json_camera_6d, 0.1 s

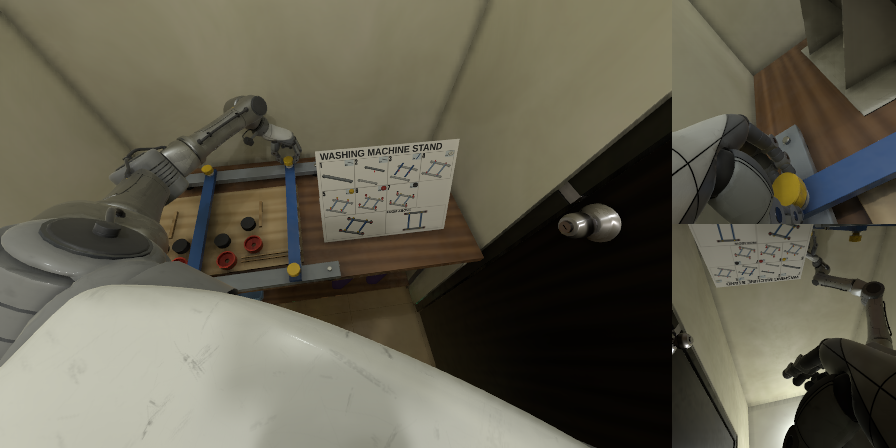R 281 406 367, 49 -67 -55, -60 -73 35, 104, tips 9 -10 133, 25 112 135, 7 113 135, -11 113 131. L -182 -242 895, -1 53 85, -96 22 -14, 28, tips 15 -28 134, 26 -73 135, 6 -72 135, -10 -44 63. Base. Camera 717, 0 -53 -85
{"right": {"position": [0.281, 0.406, 0.367], "rotation": [0.633, -0.159, 0.758, -0.596, -0.725, 0.345], "gripper": 0.104, "thumb": [0.009, -0.010, 0.133], "index": [0.025, 0.112, 0.135], "middle": [0.007, 0.113, 0.135], "ring": [-0.011, 0.113, 0.131]}, "left": {"position": [-0.182, -0.242, 0.895], "rotation": [0.265, 0.821, -0.506, -0.964, 0.223, -0.144], "gripper": 0.028, "thumb": [0.015, -0.028, 0.134], "index": [0.026, -0.073, 0.135], "middle": [0.006, -0.072, 0.135], "ring": [-0.010, -0.044, 0.063]}, "base": [0.000, 0.000, 0.000]}

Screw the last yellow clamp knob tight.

{"right": {"position": [0.281, 0.406, 0.367], "rotation": [0.633, -0.160, 0.758, -0.596, -0.726, 0.344], "gripper": 0.104, "thumb": [0.009, -0.010, 0.133], "index": [0.025, 0.112, 0.135], "middle": [0.007, 0.113, 0.135], "ring": [-0.011, 0.113, 0.131]}, "left": {"position": [-0.181, -0.242, 0.894], "rotation": [0.278, 0.817, -0.505, -0.961, 0.233, -0.150], "gripper": 0.014, "thumb": [0.015, -0.033, 0.133], "index": [0.026, -0.070, 0.135], "middle": [0.006, -0.069, 0.134], "ring": [-0.010, -0.044, 0.064]}, "base": [0.000, 0.000, 0.000]}
